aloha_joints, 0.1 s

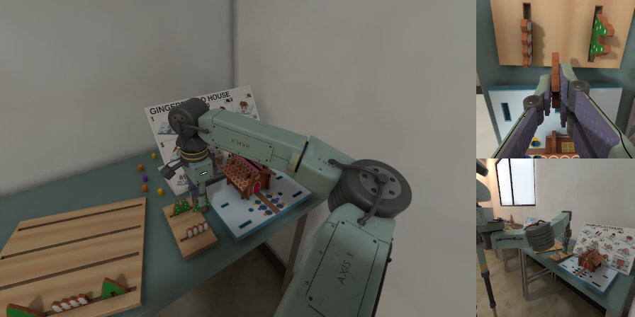R joints 58 101 -78 108 -76 98 -58, 686 -18 97, 0 1 -100, 94 34 0, 7. Torso joints 612. Base. Camera 241 -20 539, 80 -19 -57, -23 -97 0
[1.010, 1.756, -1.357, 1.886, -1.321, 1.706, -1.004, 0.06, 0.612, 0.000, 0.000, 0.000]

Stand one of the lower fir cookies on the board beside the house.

[1.052, 1.745, -1.368, 1.796, -1.351, 1.729, -1.160, 0.00, 0.612, 0.000, 0.000, 0.000]
